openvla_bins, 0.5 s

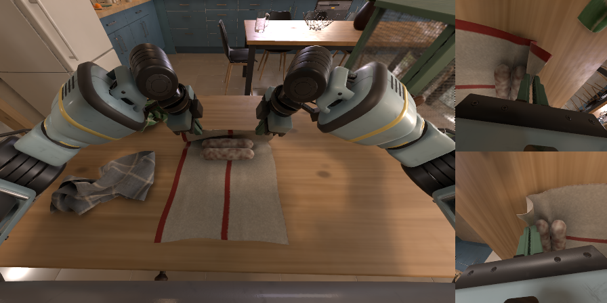R 98 -65 462, -21 34 92, 0 94 -35, 2. L -91 -68 463, 20 35 92, 0 -93 36, 8. Base. Head 0 50. Camera 1191, 0 -64 -77

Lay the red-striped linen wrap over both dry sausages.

128 151 115 177 127 127 2 128 151 116 176 128 130 18 128 128 128 128 128
